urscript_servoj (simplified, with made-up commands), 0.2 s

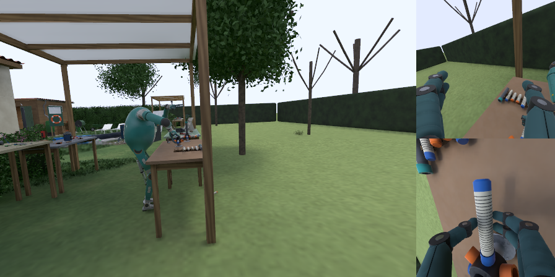R joints 60 59 -74 134 34 -88 -79, 391 -184 840, 48 -7 -88, -86 16 -48, 23, tips 0 -21 145, 12 18 147, -12 19 146. L joints 61 54 -19 131 -118 46 -76, 449 20 1263, 54 -84 -7, -82 -51 -25, 126, tips 0 75 145, 12 -74 147, -12 -74 147. Torso joints 481. Base. Camera 112 -2589 1172, 26 96 -13, 96 -27 -4
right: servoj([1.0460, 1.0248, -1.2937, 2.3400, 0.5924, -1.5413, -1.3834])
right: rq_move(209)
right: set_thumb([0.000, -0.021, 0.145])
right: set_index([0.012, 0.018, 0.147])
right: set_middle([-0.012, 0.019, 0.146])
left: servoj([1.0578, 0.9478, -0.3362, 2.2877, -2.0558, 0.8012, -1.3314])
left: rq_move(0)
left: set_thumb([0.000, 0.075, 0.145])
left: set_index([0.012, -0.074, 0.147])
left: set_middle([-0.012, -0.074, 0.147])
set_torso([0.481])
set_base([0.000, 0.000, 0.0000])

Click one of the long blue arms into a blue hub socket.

right: servoj([1.0478, 1.0318, -1.2906, 2.3486, 0.5992, -1.5491, -1.3805])
right: rq_move(202)
right: set_thumb([0.000, -0.023, 0.144])
right: set_index([0.012, 0.022, 0.146])
right: set_middle([-0.012, 0.021, 0.146])
set_base([0.000, 0.000, 0.0002])
